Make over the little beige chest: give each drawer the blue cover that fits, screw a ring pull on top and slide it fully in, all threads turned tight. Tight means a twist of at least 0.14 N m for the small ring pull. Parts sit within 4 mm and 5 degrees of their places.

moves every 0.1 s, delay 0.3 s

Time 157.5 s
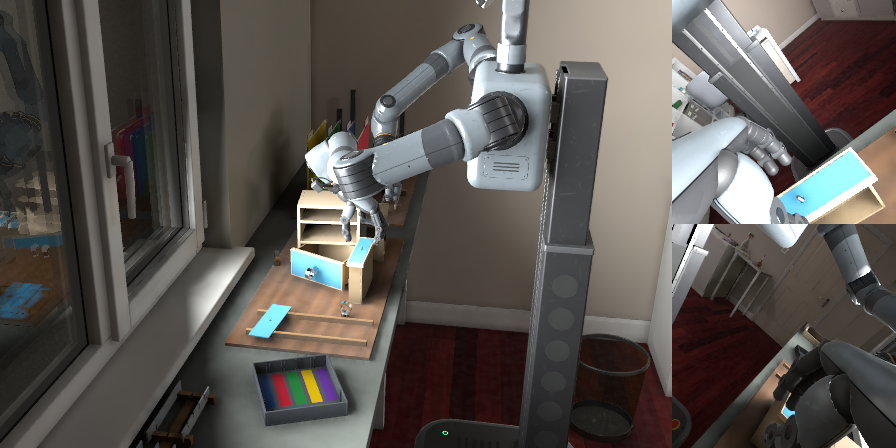C522 R537692769500597474498474403025t517526624i525567625m506567625r487540566e597602841 L516706726500600499402500522055t516489624i527417625m506417624r487460567e511639653

L500502500
L498507501
L496513501500501499500
L497516501
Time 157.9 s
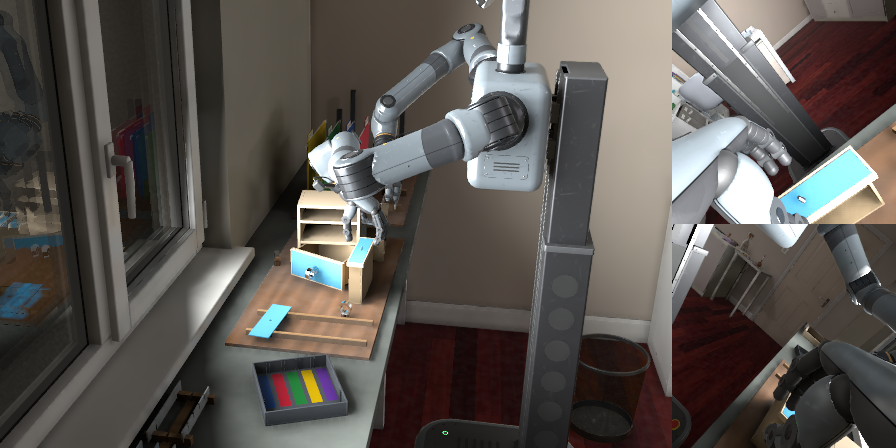C522 R537692769500597474498474403025t517526624i525567625m506567625r487540566e597602841 L517706726500600499402500522055t516489624i527417625m506417624r487460567e511639653

L499516500
L500510500
hold
hold
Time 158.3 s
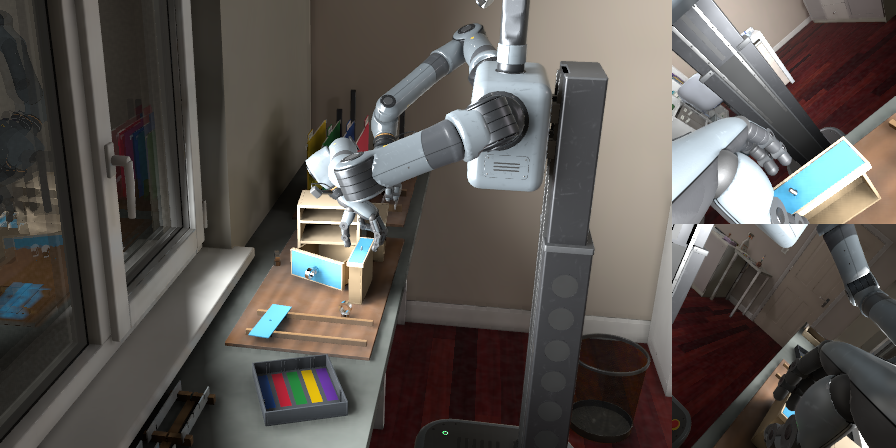C522 R537692769500597474498474403025t517526624i525567625m506567625r487540566e597602841 L516712726501600498403501523055t516489624i527417625m506417624r487460567e512642655

hold
Lt500496500i500503500m500503500
Lt500494500i500505500m500505500
Lm500505500
Lt500496500i500505500m500505500
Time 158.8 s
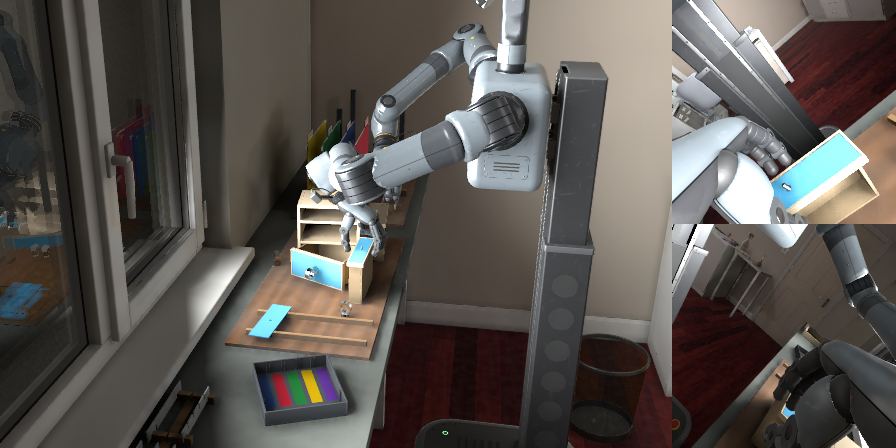C522 R537692769500597474498474403025t517526624i525567625m506567625r487540566e597602841 L516714726501600499403501523055t516489624i527417625m506417624r487460567e512642655

Lt500496500i500505500m500505500
Lt500496500i500505500m500505500
Lt500496500i500505500m500505500
Lt501494499i500503500m500502500
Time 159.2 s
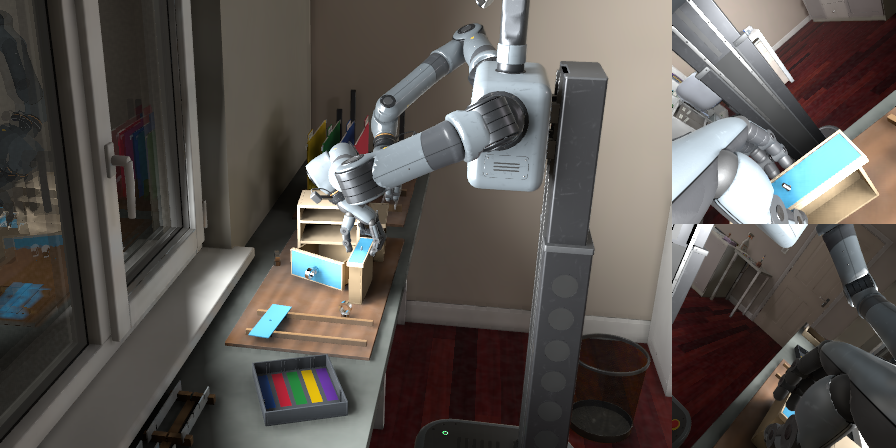C522 R537692769500597474498474403025t517526624i525567625m506567625r487540566e597602841 L516714726501600499403501523044t516483624i526423625m506423624r487460567e512642655

Lt502479495i499509498m500508497r500500497
Lt504466489i499516496m500515495
Lt504463486i499519494m500518493r500500497
Lt504462486i498521494m500520493r500500497
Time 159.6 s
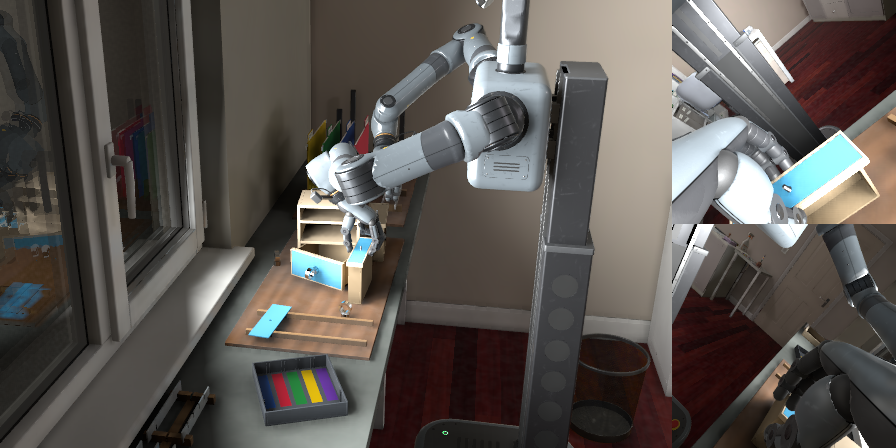C522 R537692769500597474498474403025t517526624i525567625m506567625r487540566e597602841 L516714726501600499403501523038t517481624i526426625m506426625r487460567e512642655

Lr500500497
Lr500500497
Lr500500497
L501498500
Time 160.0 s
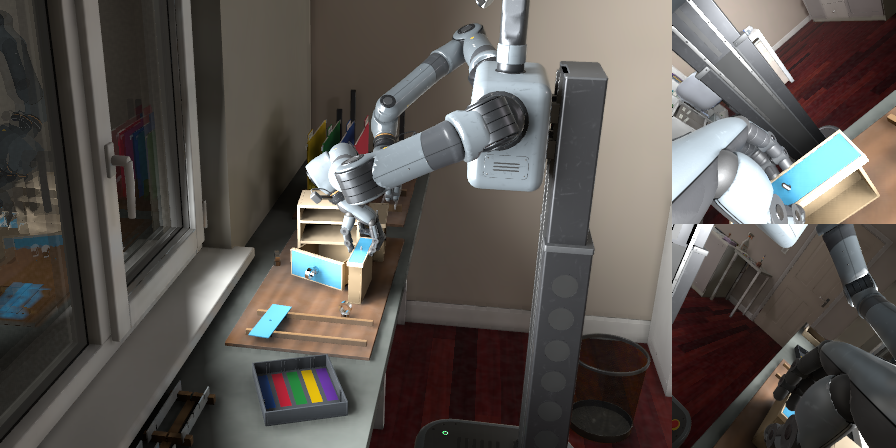C522 R537692769500597474498474403025t517526624i525567625m506567625r487540566e597602841 L516714726501600499403501523035t516478623i526427624m506427624r487460563e512642655

L503492499r500499497
L504484498500499500500
L504480497500497500500
L504479495500494500500r500499499
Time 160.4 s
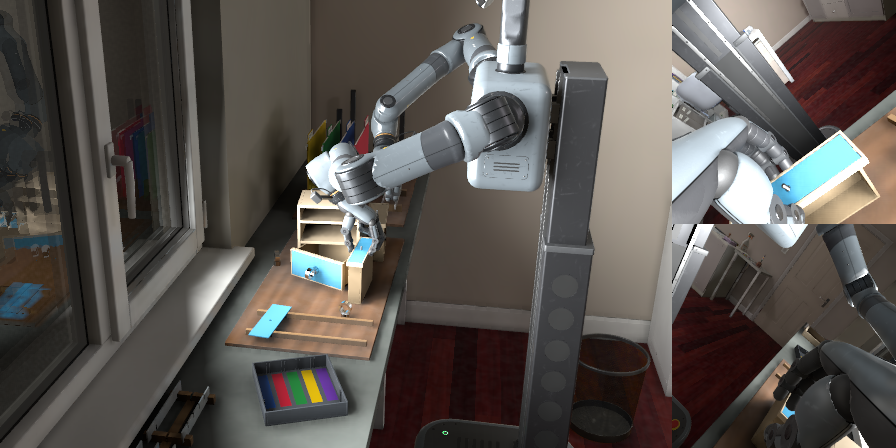C522 R537692769500597474498474403025t517526624i525567625m506567625r487540566e597602841 L516713726501600499403501523035t516478623i526427624m506427624r487460559e512642654

L506482485500487500500e501489473
L506484474500481500500
L502487463500476500500
L497489457500474499500
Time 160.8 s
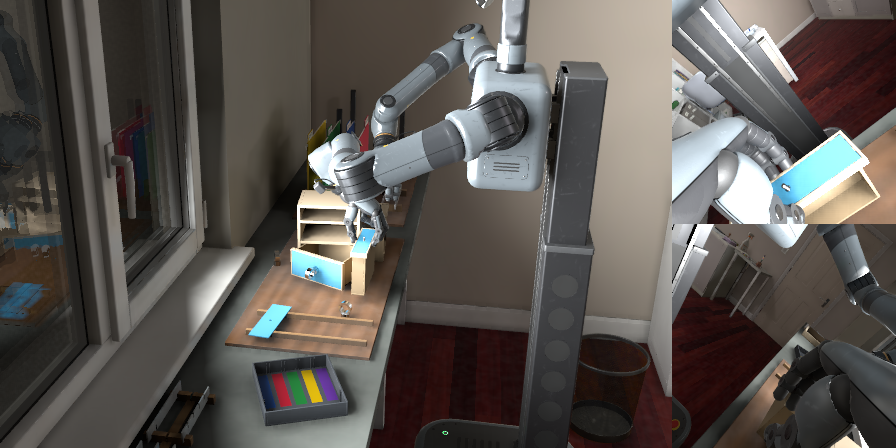C522 R537692769500597474498474403025t517526624i525567625m506567625r487540566e597602841 L518705724500600499401501516035t516478623i526427624m506427624r487458557e512638647

L492491454500473499500
L488494456500474500500
L483497459500473500500
L480500462500473499500
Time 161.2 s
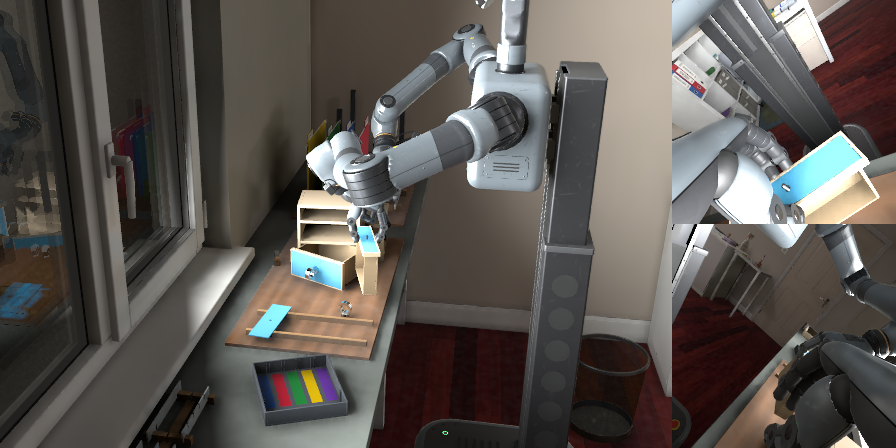C522 R537692769500597474498474403025t517526624i525567625m506567625r487540566e597602841 L518699708501600499402501479035t516478623i526427624m506427624r487458557e520633623

L479503464500472499500e527481471
L479506467500472500500e525481476
L479509470500471500500e523485481
L482512474500471500500t506462486r500499500e521489485
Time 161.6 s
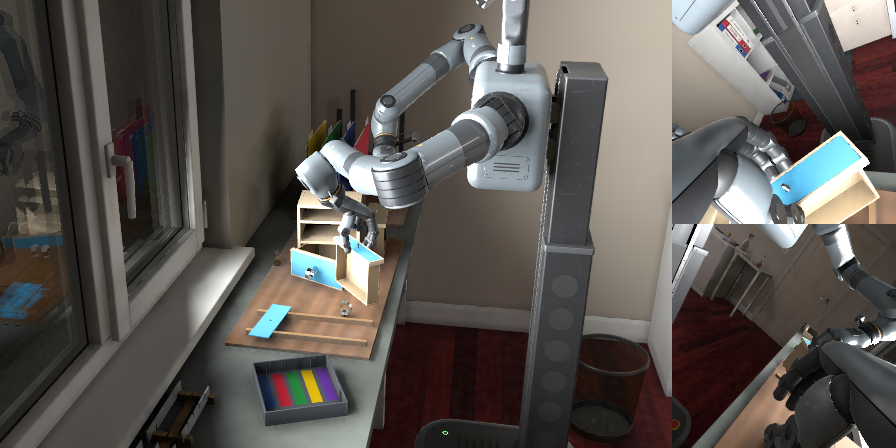C522 R537692769500597474498474403025t517526624i525567625m506567625r487540566e597602841 L510698690501600499419501441035t516478623i526427624m506427624r487458557e533625606

L487514477500472500500e520490487
L492515480500473500500e519489488
L495511481500478501500
L496506482500485501500
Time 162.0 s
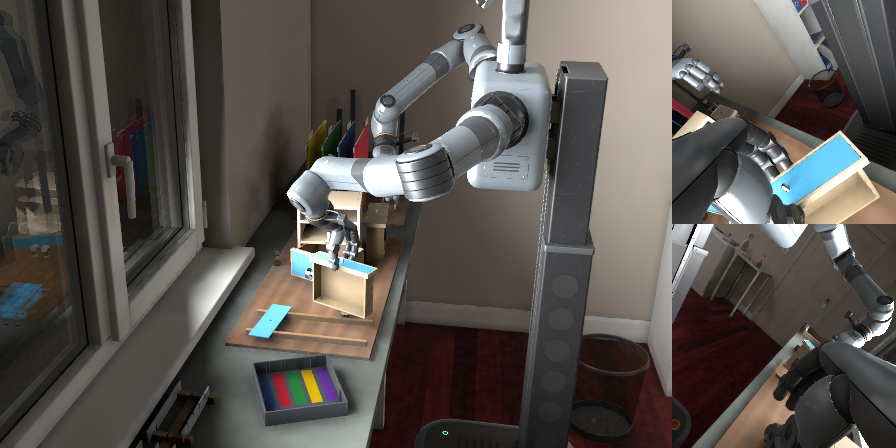C522 R537692769500597474498474403025t517526624i525567625m506567625r487540566e597602841 L501703677502600500452501412035t516479623i526427624m506427624r486457557e542619599

L498502489500493500500
hold
L500500500
hold
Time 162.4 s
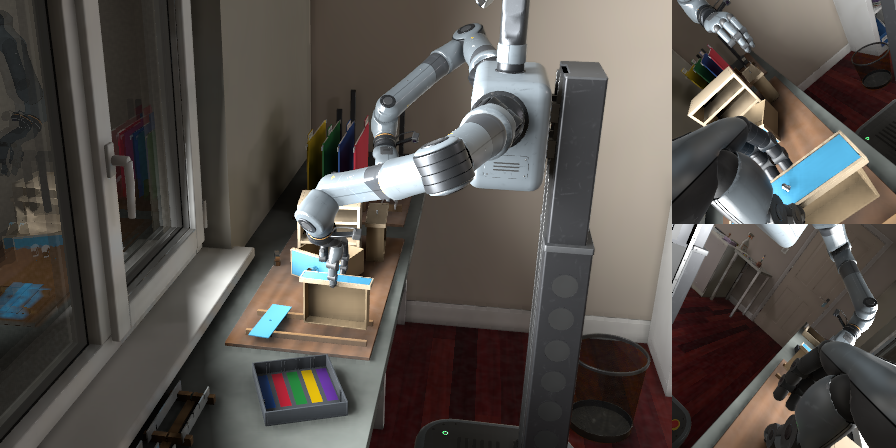C522 R537692769500597474498474403025t517526624i525567625m506567625r487540566e597602841 L499707670501600500478500402035t516479624i526427624m506427624r486457557e547616596

L500501500
L500505500
L499510500500500499500
L499508500
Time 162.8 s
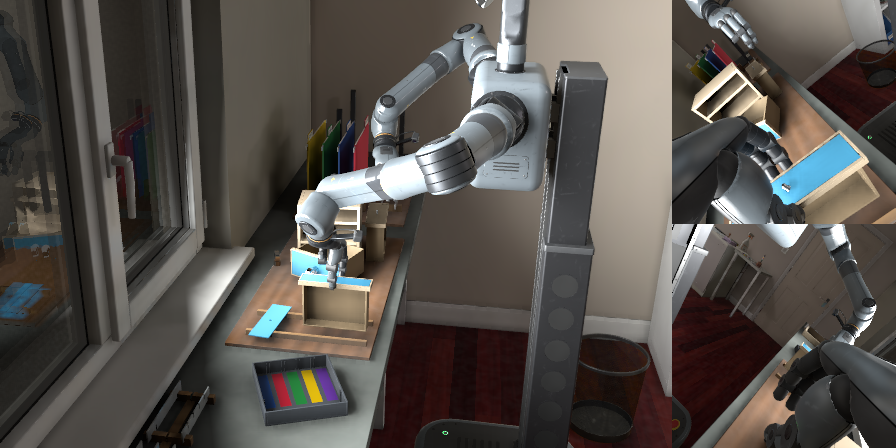C522 R537692769500597474498474403025t517526624i525567625m506567625r487540566e597602841 L499708669501600500480500402035t516479624i526427624m506427624r486457557e548616596

hold
hold
hold
L500500500
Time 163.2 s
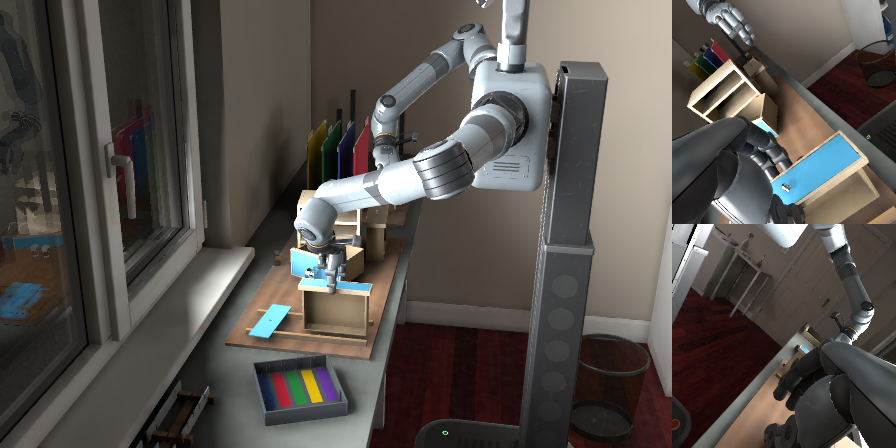C522 R537692769500597474498474403025t517526624i525567625m506567625r487540566e597602841 L499711669502600500480501402035t516479624i526427624m506427624r486457557e547618596

L500503500
L500505500
L500505501
L500505501
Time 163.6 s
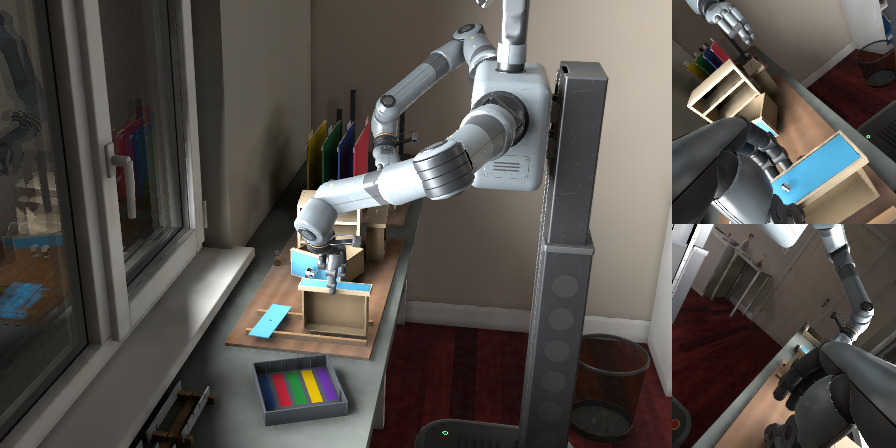C522 R537692769500597474498474403025t517526624i525567625m506567625r487540566e597602841 L499711669502600500480501402035t516479624i526427624m506427624r486457557e547618596

L500505500
L500504499
L500499500
hold
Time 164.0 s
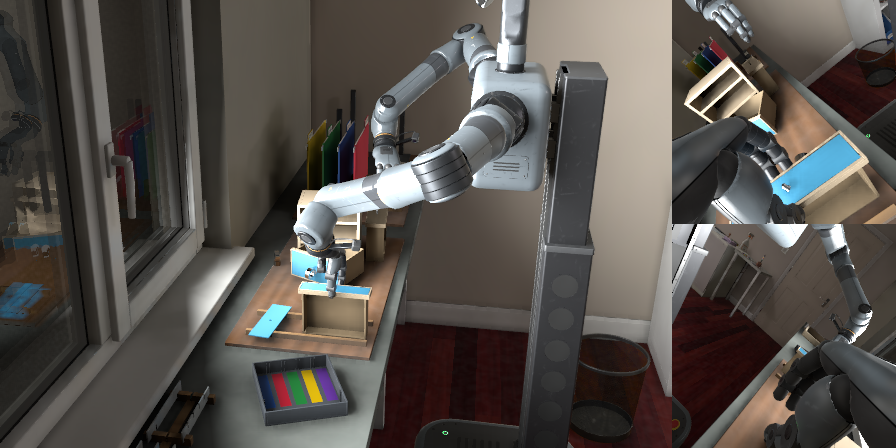C522 R537692769500597474498474403025t517526624i525567625m506567625r487540566e597602841 L499714669502600500480501402035t516479624i526427624m506427624r486457557e546620597

hold
L500500499
hold
hold
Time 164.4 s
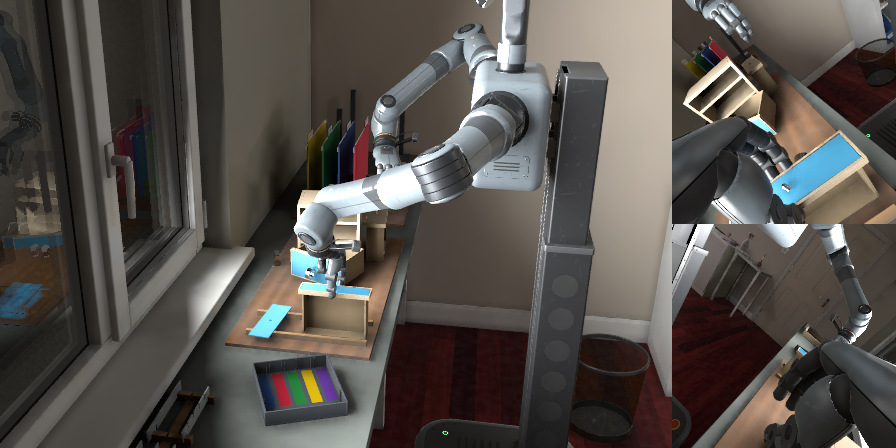C522 R537692769500597474498474403025t517526624i525567625m506567625r487540566e597602841 L499714669502600500480501402035t516479624i526427624m506427624r486457557e546620597

Lt506466488i498519495m500518493
Lt502484497i499508499m500508498
Lt499500500i500499500m500500501
Lt499501500m500499500
Lt499501500i500499500m500498500
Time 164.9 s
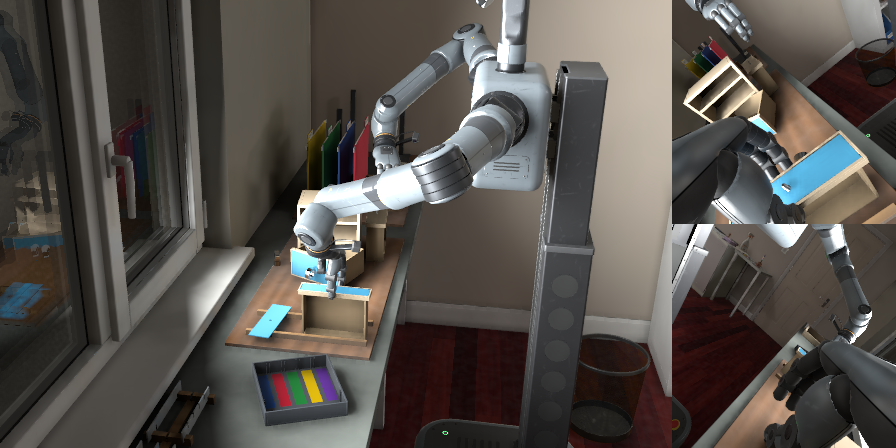C522 R537692769500597474498474403025t517526624i525567625m506567625r487540566e597602841 L499714669502600500480501402035t516479624i526427624m506427624r486457557e546620597

Lt500501500i500498500m500498500
Lt500503500i500496500m500496500
Lt501510499i501491500m500491500r500502504
Lt501509500r500501505
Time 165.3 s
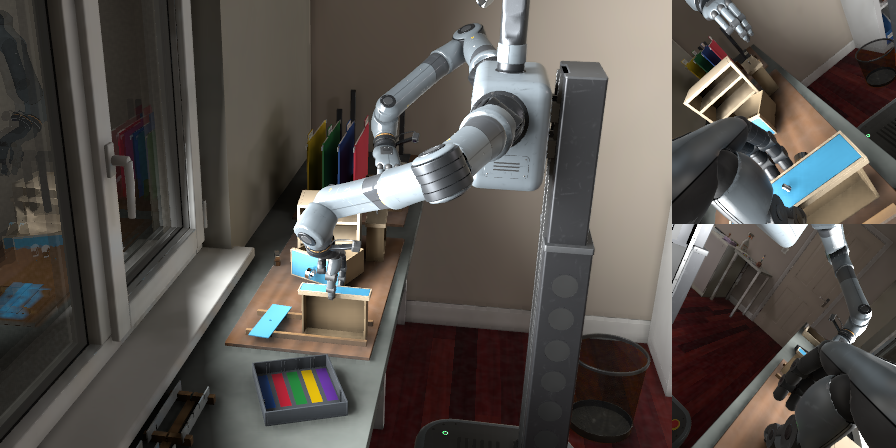C522 R537692769500597474498474403025t517526624i525567625m506567625r487540566e597602841 L499714669502600500480501402040t516482624i526425625m506425625r486457557e546620597

Lt500505500i500496500m500497500r500501505
Lr500501505
Lt500499500i500501500r500501505
Lr500501504
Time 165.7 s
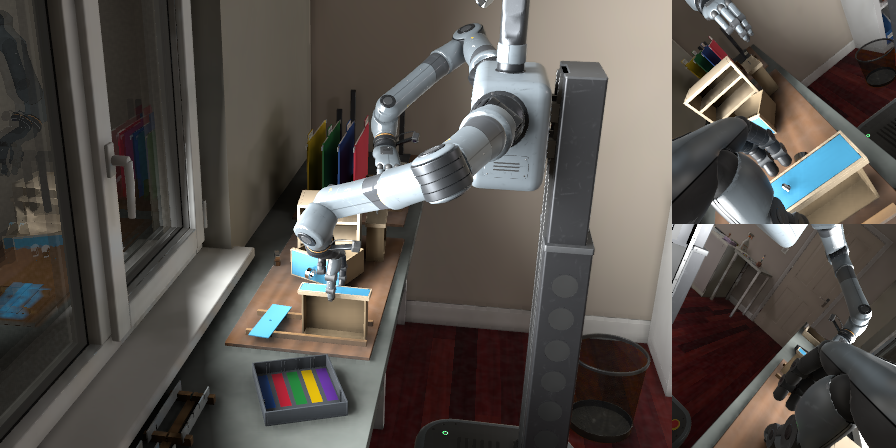C522 R537692769500597474498474403025t517526624i525567625m506567625r487540566e597602841 L499714669502600500480501402057t517490624i527417625m506417625r487458561e546620597

hold
hold
L500491500t500496500i500504500m500504500
L500482500t500491500i499509500m500510500
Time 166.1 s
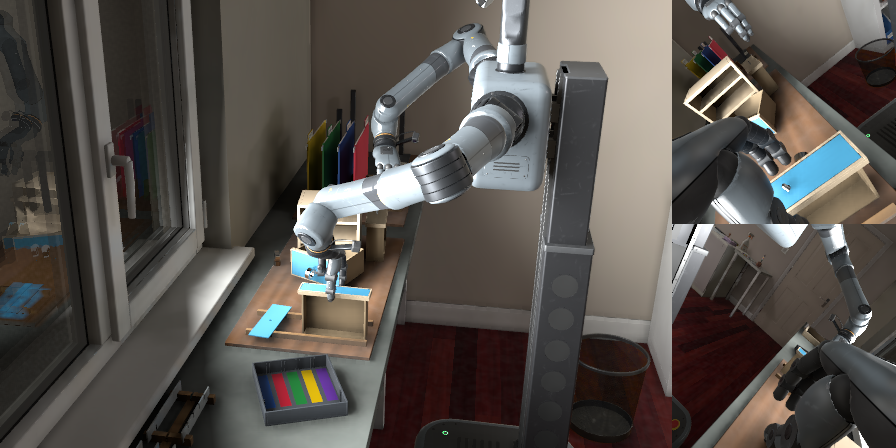C522 R537692769500597474498474403025t517526624i525567625m506567625r487540566e597602841 L499714669502600500480501402056t517490624i527417625m506418625r487460566e546620597

L500476501500501500500t500497500i500502500m500502499
L500475503500502500500t501485498i499507499m500507498r500500498
L499477512500504500500t500498500i500504500m500504500r500500501
L497482522500506500500t500497500i500505500r500500501
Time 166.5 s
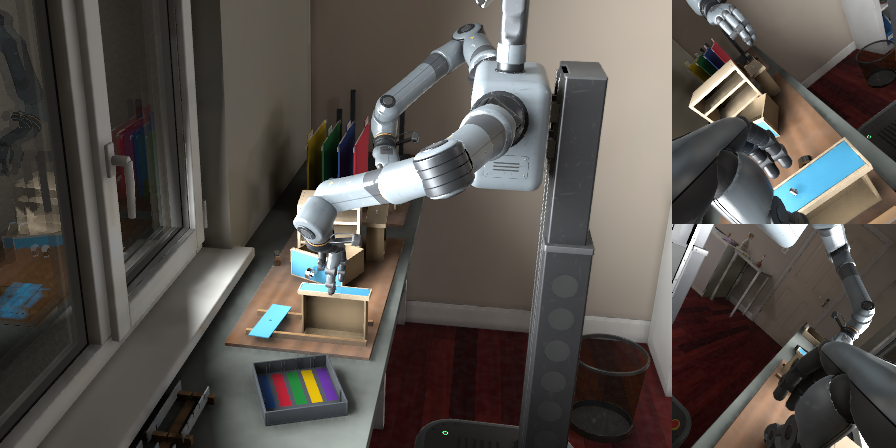C522 R537692769500597474498474403025t517526624i525567625m506567625r487540566e597602841 L499707669502600500479500402044t517484624i526423625m506424625r487460567e547616596

L495492535501508500500t500496500m500501500r500500501
L495502545501509501500t502480495i499509498m500508497r500500497
L495510549500509501500t500499500i500501500m500501500r500500499e469527523
L495514548500508501500e469525527
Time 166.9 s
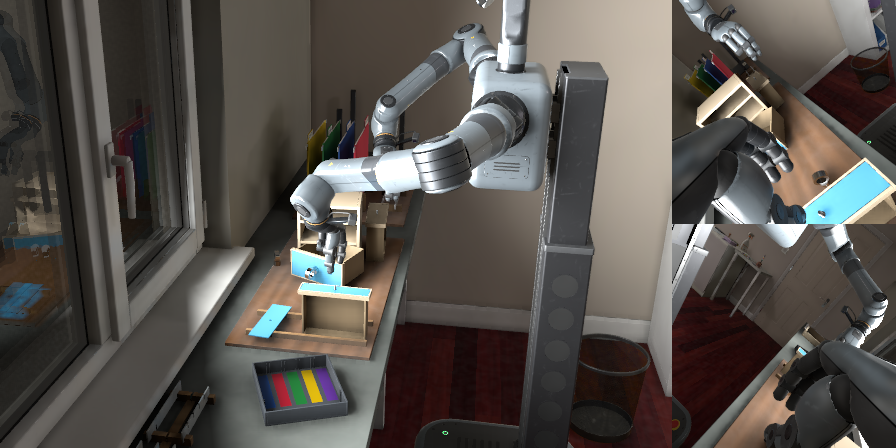C522 R538692769500597474498474403025t517526624i525567625m506567625r487540566e597602841 L497700678502600501471501404034t517478623i526428625m506428624r487460567e543618598

L496516549501508501500r500500502
L496517549501508501500r500500501
L495517549501508501500
L496516548501507501500
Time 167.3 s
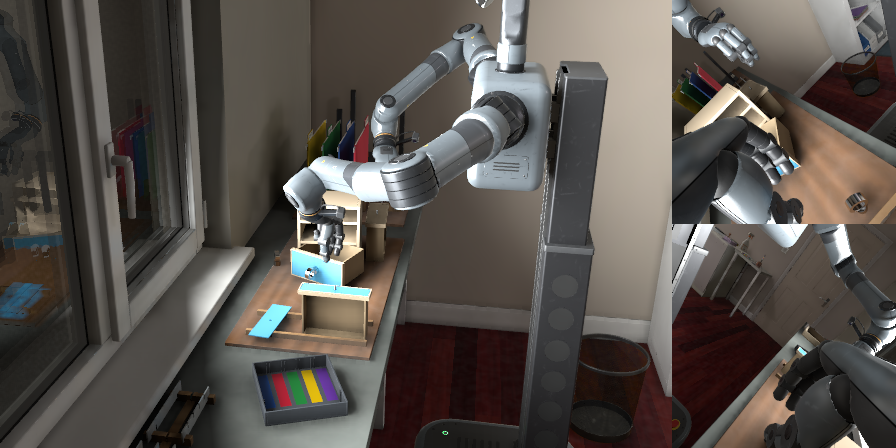C522 R537692769500597474498474403025t517526624i525567625m506567625r487540566e597602841 L495705700501600501458501409030t517476623i526429625m506430624r487460566e530630610

L496515546501506501500
L496512543501506501500e483513539
L497508535501504501500e487508533
L497504525501502501500
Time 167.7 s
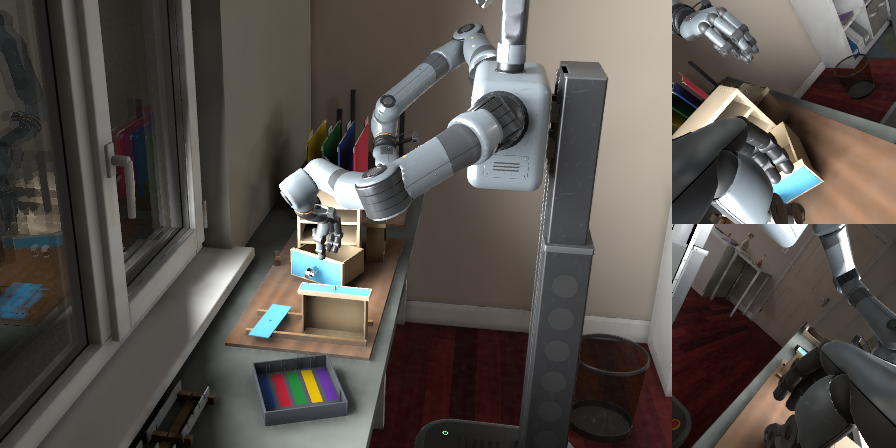C522 R537692769500597474498474403025t517526624i525567625m506567625r487540566e597602841 L494712718501600502450502414032t517477623i526429625m506429624r487460567e522638623

L499502512500501500500
hold
hold
L500500500
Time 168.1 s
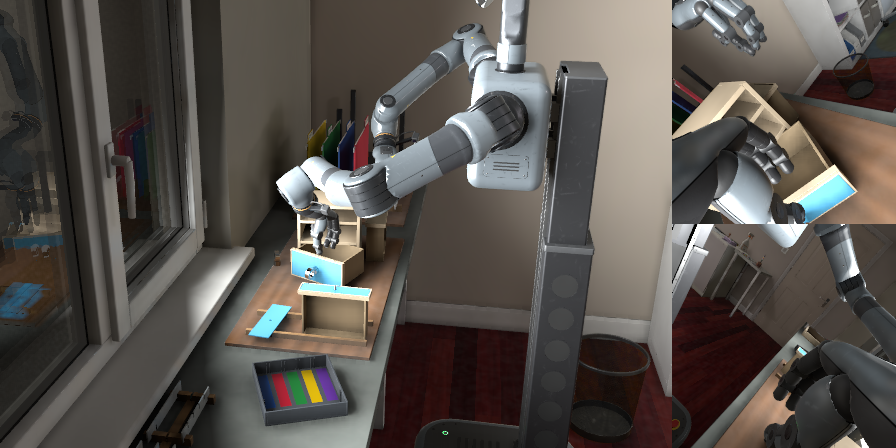C522 R537692769500597474498474403025t517526624i525567625m506567625r487540566e597602841 L492715733501600502445502417032t517477623i526429625m506429624r487460567e516643639

hold
L500505501
L500513502501501501500
L500518502
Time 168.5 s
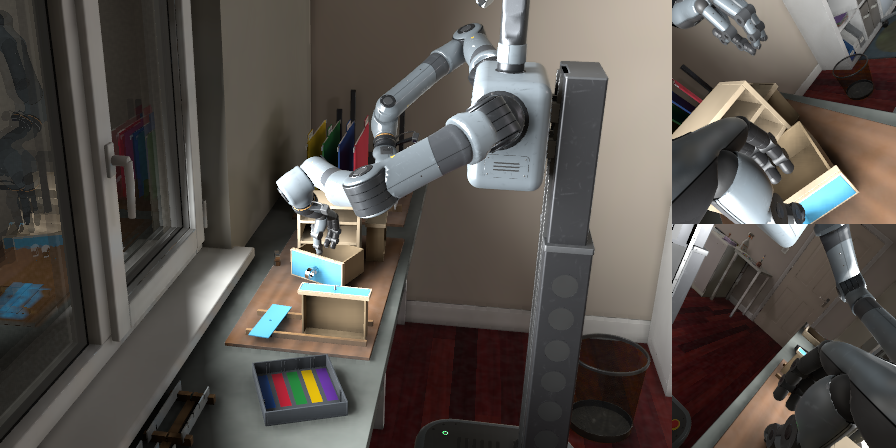C522 R537692769500597474498474403025t517526624i525567625m506567625r487540566e597602841 L492715732500600502445502417032t517477623i526429625m506429624r487460567e516643639

L500518501501500500500
L500516501
L500515501
L500511500
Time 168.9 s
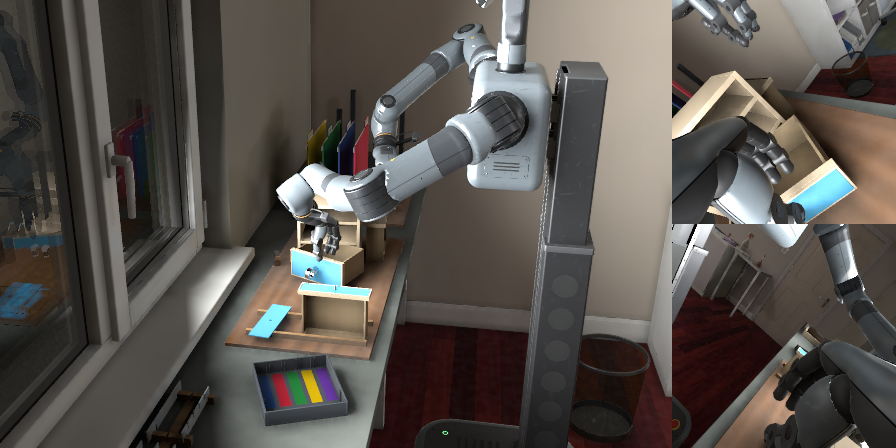C522 R537692769500597474498474403025t517526624i525567625m506567625r487540566e597602841 L492721733500600503444502417032t517477623i526429625m506429624r487460567e517646640

hold
hold
hold
Lt500495500i500505500m500505500
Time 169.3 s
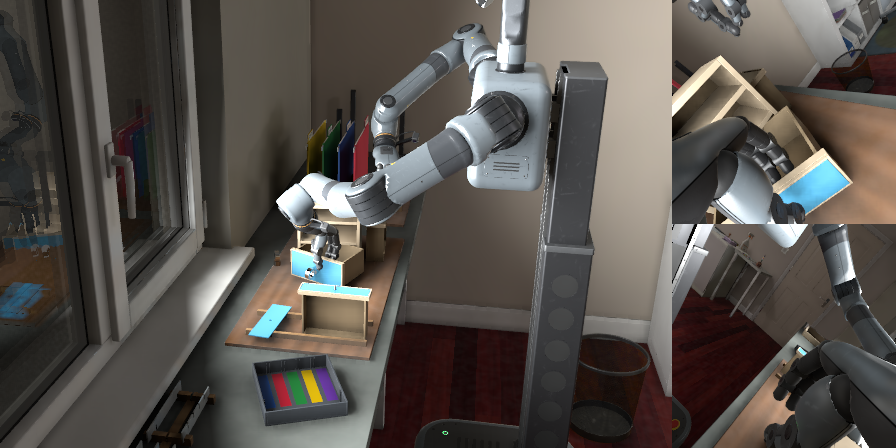C522 R537692769500597474498474403025t517526624i525567625m506567625r487540566e597602841 L492727733500600503444503417032t517477623i526429625m506429624r487460567e518649642

hold
Lt500495500i500505500m500505500
L500500500t500496500i500505500m500505500
Lt500497500i500505500m500505500
Lt500497500i500505500m500505500
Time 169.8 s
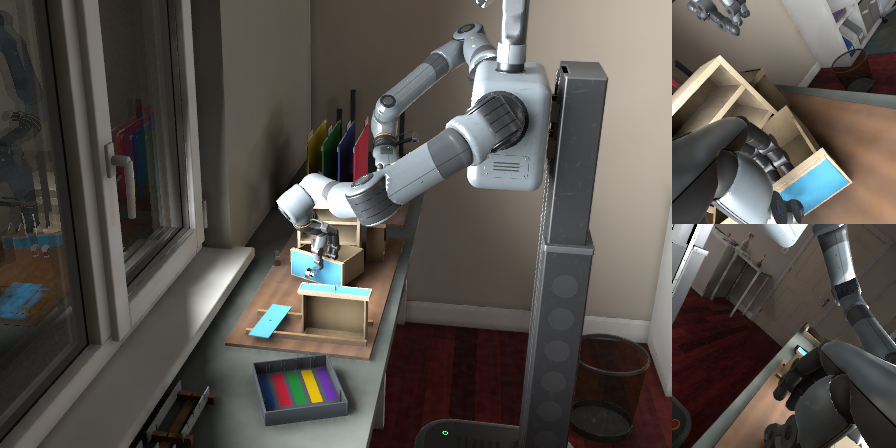C522 R537692769500597474498474403025t517526624i525567625m506567625r487540566e597602841 L492727733500600503444503417023t517473623i525433625m506434624r487460567e518649642

Lt500496500i500505500m500505500
Lt500496500i500505500m500505500
Lt500496500i499505500m500503500
Lt500496500i499506500m500499500
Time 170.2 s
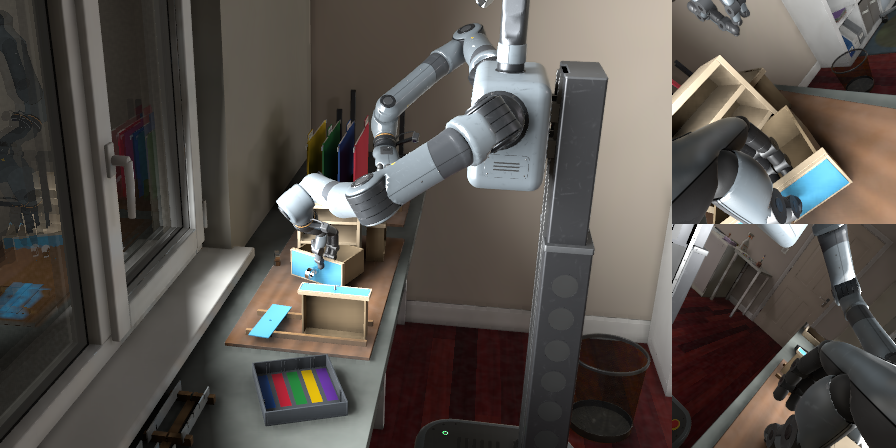C522 R537692769500597474498474403025t517526624i525567625m506567625r487540566e597602841 L492727733500600503444503417013t517469623i525440625m506440625r487460567e518649642

Lt500496499i500503499m500503499
Lt502485494i499507496m500509496r500500498
Lt504472487i499514493m500514493r500500497
Lt505465482i499518492m500517491r500500497
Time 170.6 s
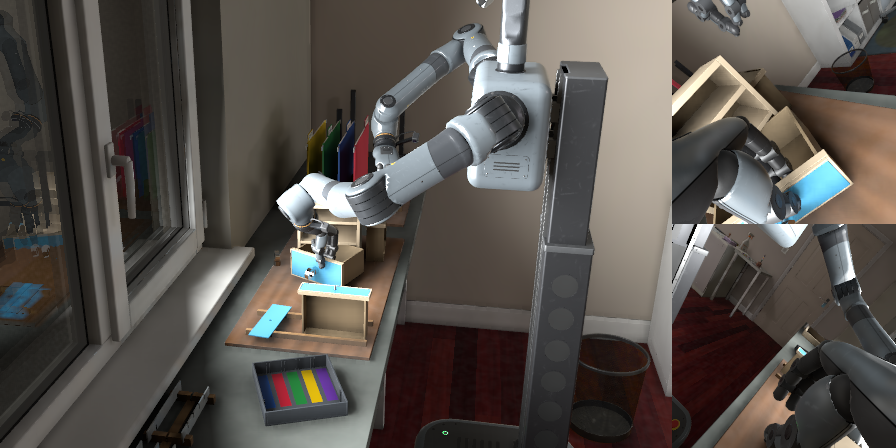C522 R537692769500597474498474403025t517526624i525567625m506567625r487540566e597602841 L492727734500600503444503417008t517467624i524443626m506441625r487460567e518649642

Li499518492m500517491r500500497
Lt505466483i498519492r500500497
Lr500500497
Lr500500497
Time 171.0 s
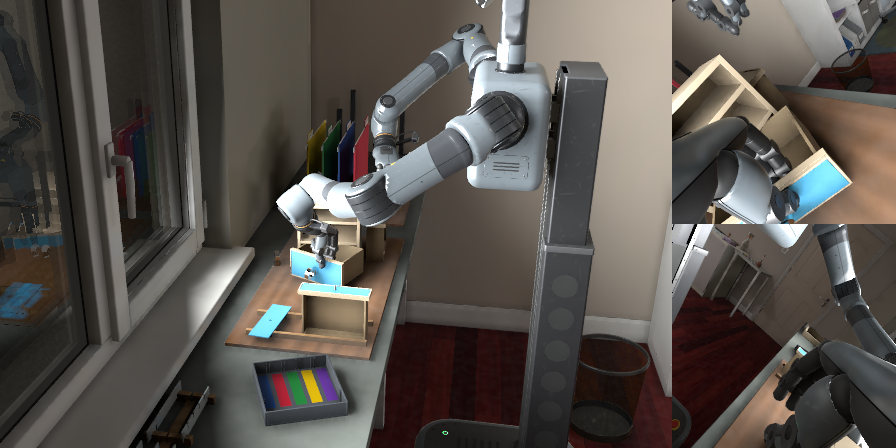C522 R537692769500597474498474403025t517526624i525567625m506567625r487540566e597602841 L492727733500600503444503417005t517464623i524443624m506443624r487460564e518649642

Lr500500497
hold
Lr500499498
L498500497
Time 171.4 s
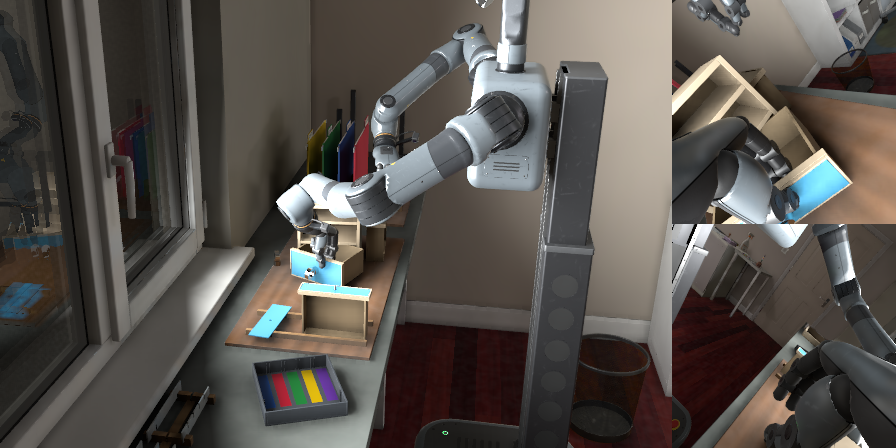C522 R537692769500597474498474403025t517526624i525567625m506567625r487540566e597602841 L492727733500600504444503417005t517464623i524443625m506443624r487460560e518649642

L495499492501500499500
L493498489502500498500r500499499
L493498489503500497500
L495499489502498498500
L499499491501494499500
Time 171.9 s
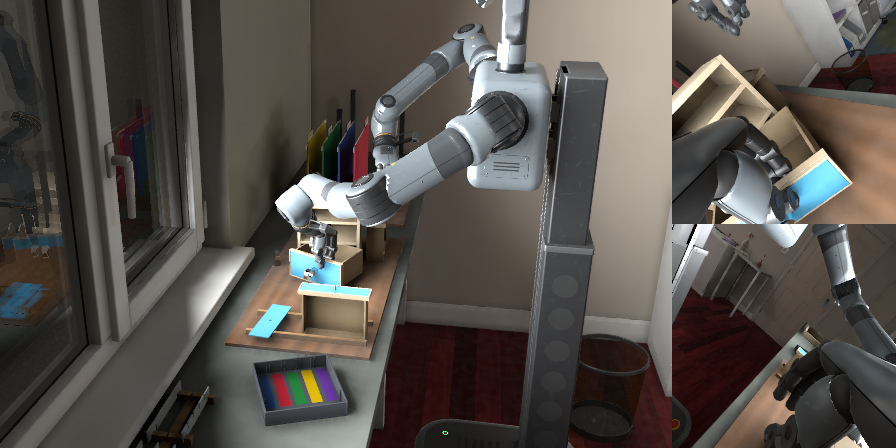C522 R537692769500597474498474403025t517526624i525567625m506567625r487540566e597602841 L491727731501600504444504417005t517464623i524443625m506443624r487459557e518649641

L504499493501490499500e504496484
L507499492500488500500
L507499492500487500500
L508499493500486500500
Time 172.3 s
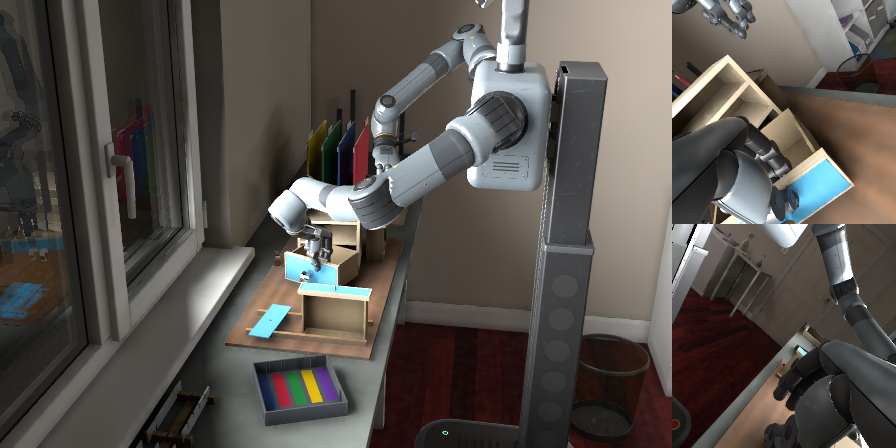C522 R537692769500597474498474403025t517526624i525567625m506567625r487540566e597602841 L490726727504600507450508414005t517464623i524443625m506443624r487458557e520649636

L508499493501486500500
L508499493501487499500
L506498493499488500500
L505495494496491501500
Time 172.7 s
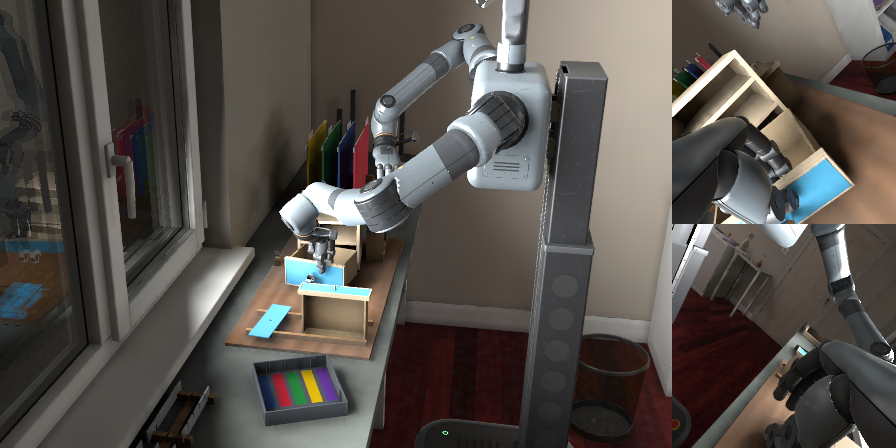C522 R537692769500597474498474403025t517526624i525567625m506567625r487540566e597602841 L493726724502600508468508406005t516464623i524443625m506443624r487458557e524647627

L503492495494495501500
L501490497492498502500
L500492498493500501500
L499495499496500501500
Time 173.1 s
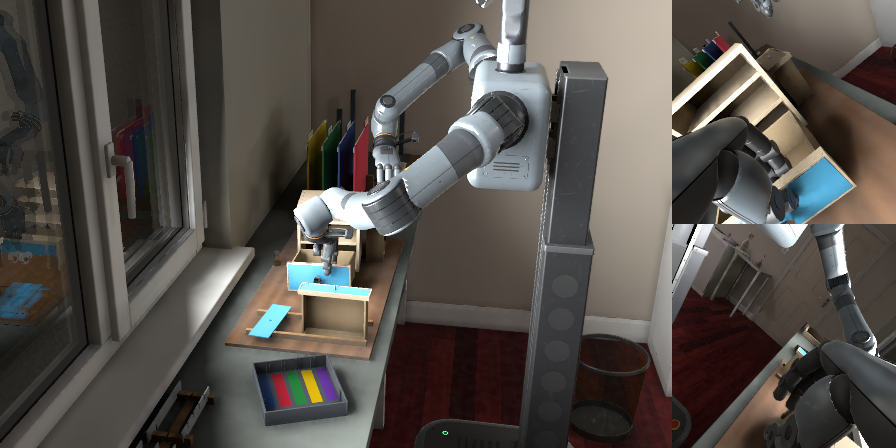C522 R537692769500597474498474403025t517526624i525567625m506567625r487540566e597602841 L495725721501600504483504401004t517463622i524443625m506443625r487458557e526645622

L500498500
Li498520490m500518489r500499500
hold
hold
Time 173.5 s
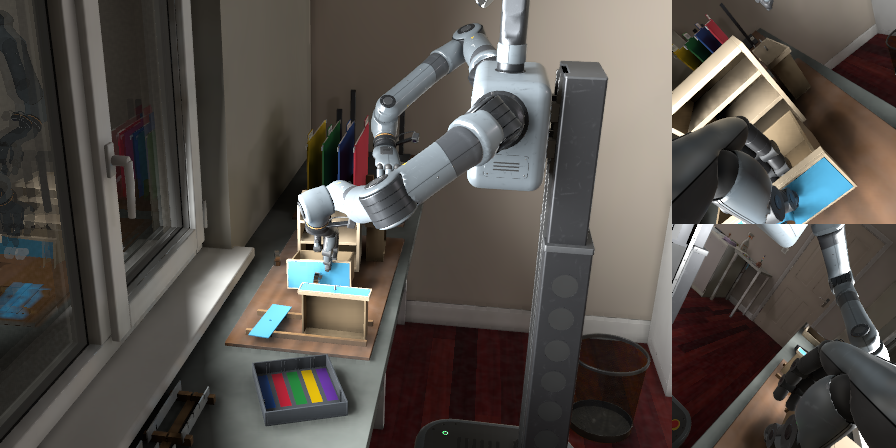C522 R537692769500597474498474403025t517526624i525567625m506567625r487540566e597602841 L495722720499600496484495401004t516463622i524443625m506443625r487458557e524643623

L504500501503497501500
L509500503505495502500
L509499505504496502500
L506499506502497502500
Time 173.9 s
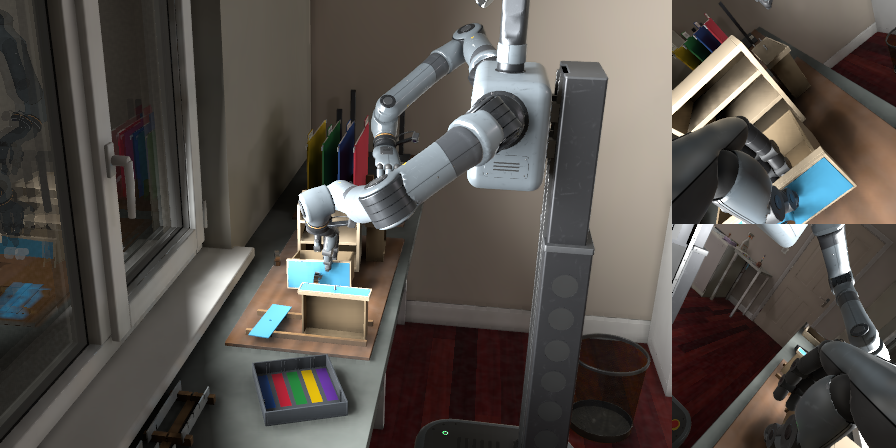C522 R537692769500597474498474403025t517526624i525567625m506567625r487540566e597602841 L495722720499600496485496401004t516464622i524443625m506443625r486457557e525643622

L503499508
L502500508
L500500505501500500500
hold
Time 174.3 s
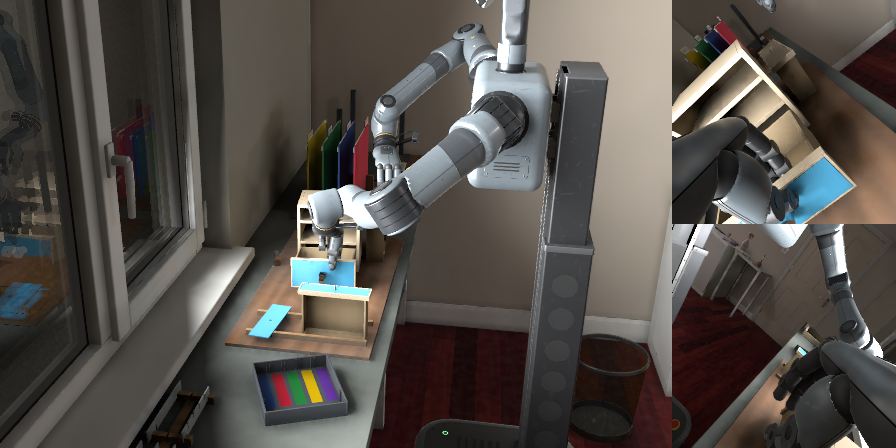C522 R537692769500597474498474403025t517526624i525567625m506567625r487540566e597602841 L498722722496600501491500400004t516464622i524443625m506443625r486457557e527645621

Lt506468484
hold
hold
hold
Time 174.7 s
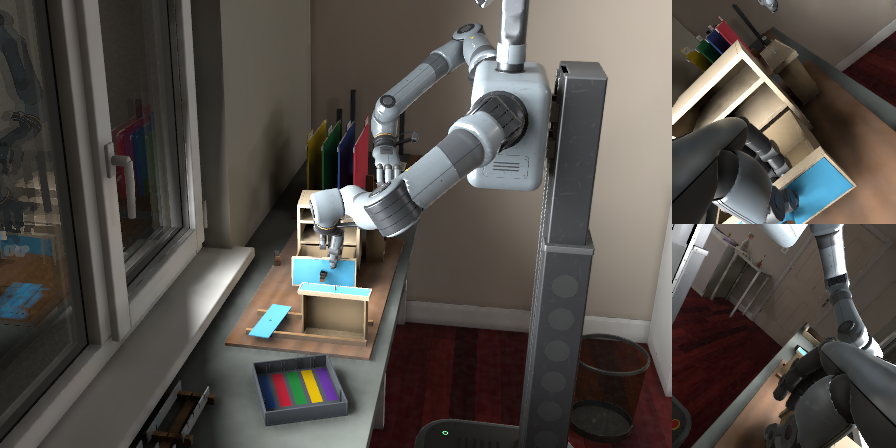C522 R537692769500597474498474403025t517526624i525567625m506567625r487540566e597602841 L498723724496600501491501400004t516464622i524443625m506443625r486457557e527646622

L500501503e497498503
L501502505
hold
L500500501
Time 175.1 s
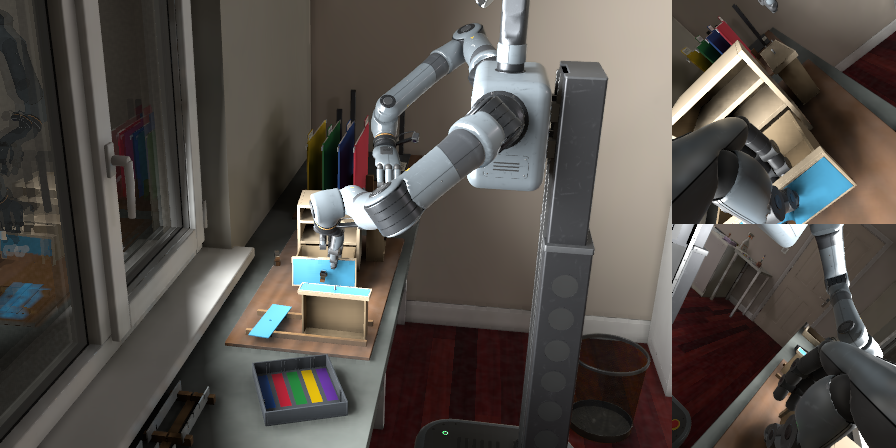C522 R537692769500597474498474403025t517526624i525567625m506567625r487540566e597602841 L498723724496600501491501400004t517464623i524443625m506443625r486457557e526646622

hold
hold
L500499502
L500499505
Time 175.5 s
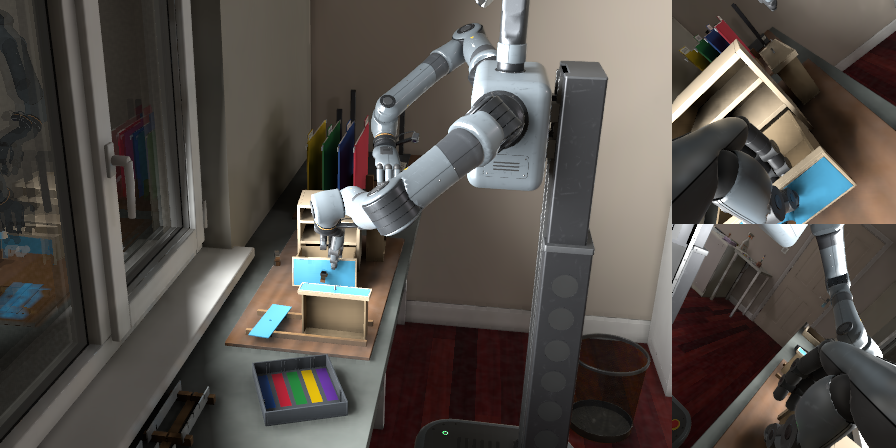C522 R537692769500597474498474403025t517526624i525567625m506567625r487540566e597602841 L498724725496600501491501400004t517464623i524443625m506443625r486457557e526646623

L500498506
L500498505
L500497503499500501500
L500497502
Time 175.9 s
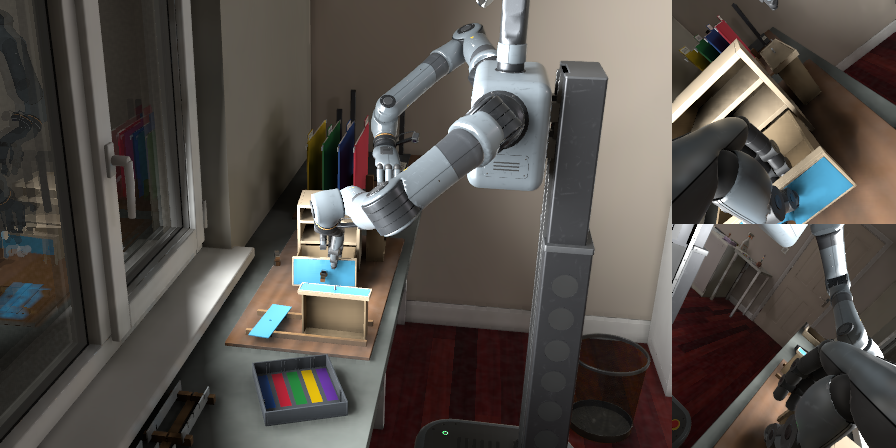C522 R537692769500597474498474403025t517526624i525567625m506567625r487540566e597602841 L498724727496600501491501400004t517464623i524443625m506443625r486457557e526647624

L501499503501501501500
L501501503503501500500
L501502503503500500500
L500501503503500500500
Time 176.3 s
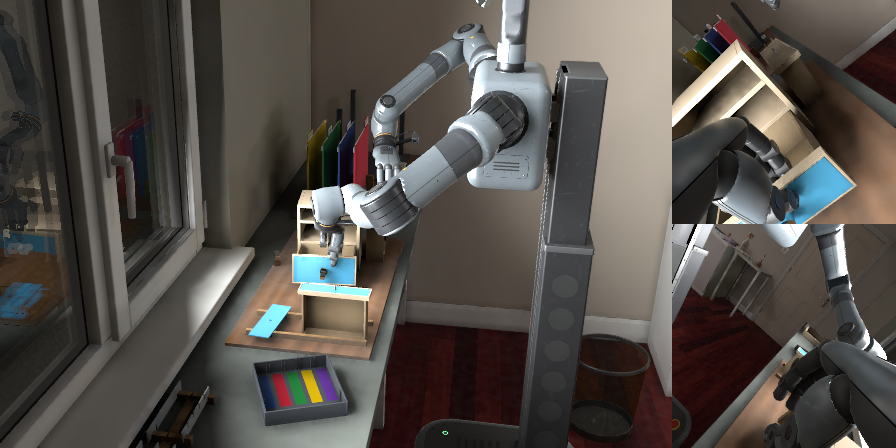C522 R537692769500597474498474403025t517526624i525567625m506567625r487540566e597602841 L498723729495600501490501400004t517464623i524443625m506443625r486457557e525647625

L500501503
L500501503502500500500
hold
L500500501
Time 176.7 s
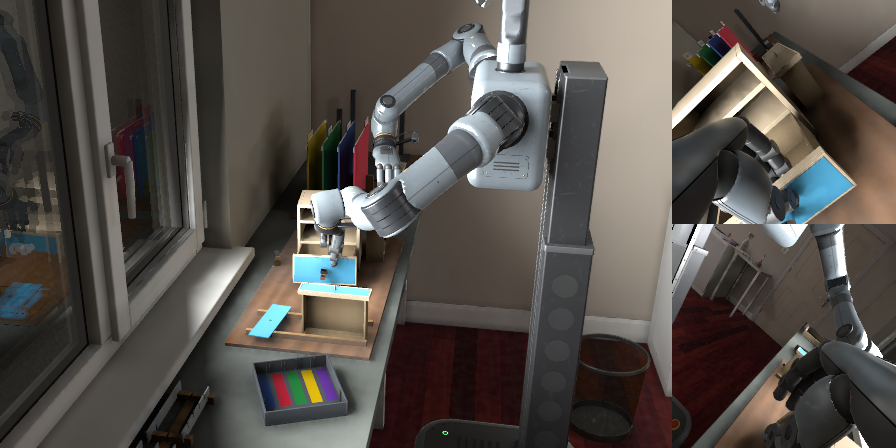C522 R537692769500597474498474403025t517526624i525567625m506567625r487540566e597602841 L498724730496600505490504401004t517464623i524443625m506443625r486457557e525648626

hold
hold
L501500505502500500500
L502501511503499500500
